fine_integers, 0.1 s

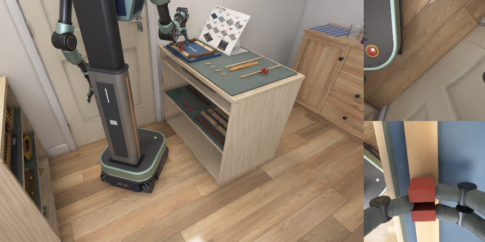R 535 -220 864, -1 2 -100, 71 -71 -2, 19, tips 0 -19 129, 12 16 130, -12 16 130. L 81 286 548, 0 6 -100, 3 100 6, 126, tips 0 75 145, 12 -74 147, -12 -74 147. Base. Camera -1069 -679 1480, 75 21 -62, 27 -96 0
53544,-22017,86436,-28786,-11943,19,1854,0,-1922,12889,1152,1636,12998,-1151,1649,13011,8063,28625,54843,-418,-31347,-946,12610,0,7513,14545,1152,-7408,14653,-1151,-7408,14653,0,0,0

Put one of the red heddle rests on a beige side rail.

53719,-21945,85970,-28792,-11946,2,365,0,-1197,12530,1152,1122,12784,-1152,1082,12795,8060,28647,54829,-418,-31350,-966,12610,0,7516,14543,1152,-7410,14652,-1151,-7410,14652,-3,-4,1
